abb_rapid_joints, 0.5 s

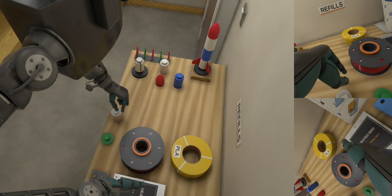R joints 36 94 -86 124 134 -22 47, 293 -245 232, -8 98 -20, 46 -14 -88, 30, tips 55 104 75, 26 143 97, 4 154 102, -18 145 97. L joints -46 16 -60 121 -70 -65 97, 109 -28 134, 11 -29 -95, -93 -36 0, 3, tips 14 -33 124, 17 -59 127, 6 -43 73, -10 -40 65. Torso joints 745. Base. Camera 441 -443 1026, -23 49 -84, 90 43 0
T_ROB_R: MoveAbsJ [35.6,94.0,-86.2,124.5,133.9,-22.2,47.1], vmax, fine, tool0;
T_ROB_R: g_MoveTo 29.6;
T_ROB_R: Set_thumb [55.1,103.8,74.6];
T_ROB_R: Set_index [26.3,143.0,97.0];
T_ROB_R: Set_middle [4.2,153.8,101.6];
T_ROB_R: Set_ring [-17.5,144.9,97.4];
T_ROB_L: MoveAbsJ [-45.9,16.0,-60.2,121.3,-69.5,-65.3,97.2], vmax, fine, tool0;
T_ROB_L: g_MoveTo 2.9;
T_ROB_L: Set_thumb [14.3,-33.0,124.4];
T_ROB_L: Set_index [17.1,-58.7,127.5];
T_ROB_L: Set_middle [6.3,-43.2,73.5];
T_ROB_L: Set_ring [-10.1,-40.4,65.3];
Set_torso [745.4];
Set_base [0.0,0.0,0.0];

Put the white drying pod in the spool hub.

T_ROB_R: g_MoveTo 29.4;
T_ROB_R: Set_thumb [55.2,103.6,75.0];
T_ROB_R: Set_index [25.7,142.4,97.5];
T_ROB_R: Set_middle [4.0,152.9,101.8];
T_ROB_R: Set_ring [-17.4,144.7,97.6];
T_ROB_L: MoveAbsJ [-50.0,25.6,-59.3,118.5,-76.7,-60.9,116.7], vmax, fine, tool0;
T_ROB_L: g_MoveTo 17.7;
T_ROB_L: Set_thumb [15.2,-24.3,124.4];
T_ROB_L: Set_index [15.2,-69.9,125.6];
T_ROB_L: Set_middle [6.3,-43.2,74.3];
T_ROB_L: Set_ring [-10.1,-40.4,65.7];
Set_base [-0.1,0.1,0.0];
